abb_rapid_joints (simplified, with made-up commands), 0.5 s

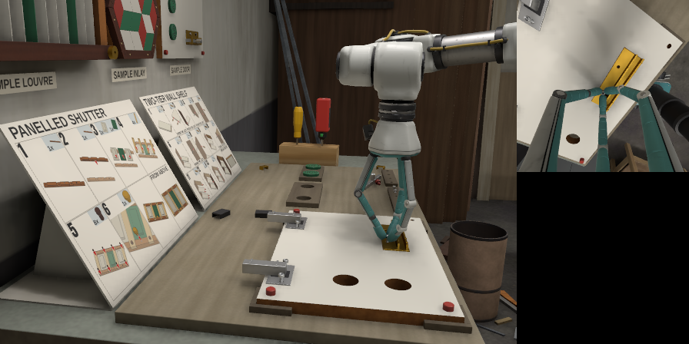R joints 80 60 -84 113 -98 88 80, 433 -217 54, 0 0 -100, -90 44 0, 5, tips 0 -9 199, 8 5 199, -8 4 199. Torso joints 375. Base. Camera 890 503 360, -28 -93 -23, -96 29 1
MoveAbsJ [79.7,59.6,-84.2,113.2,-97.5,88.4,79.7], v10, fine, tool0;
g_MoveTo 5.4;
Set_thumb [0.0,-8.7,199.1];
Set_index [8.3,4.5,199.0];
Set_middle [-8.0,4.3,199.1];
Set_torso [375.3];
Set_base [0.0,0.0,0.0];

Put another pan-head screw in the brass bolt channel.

MoveAbsJ [79.7,59.6,-84.2,113.3,-97.5,88.5,79.7], v10, fine, tool0;
g_MoveTo 13.9;
Set_thumb [0.0,-12.3,199.6];
Set_index [12.0,7.0,199.3];
Set_middle [-11.8,6.9,199.1];
Set_base [0.1,0.0,0.0];
